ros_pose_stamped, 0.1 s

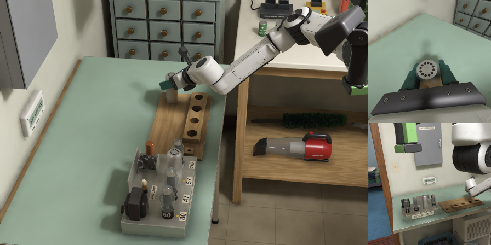R 798 -533 79, 54 -61 -58, -75 -66 0, 47. Base. Camera 943 1233 1270, -9 -79 -61, -99 12 -1
pose: {position: {x: 0.7984, y: -0.5331, z: 0.0788}, orientation: {x: 0.809, y: -0.367, z: 0.418, w: 0.190}}
gripper: {position: 0.0468}
base: {forward: 0.0000, left: 0.0000, turn_left: 0.000}

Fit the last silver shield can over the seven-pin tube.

pose: {position: {x: 0.7984, y: -0.5328, z: 0.0785}, orientation: {x: 0.809, y: -0.367, z: 0.418, w: 0.190}}
gripper: {position: 0.0360}
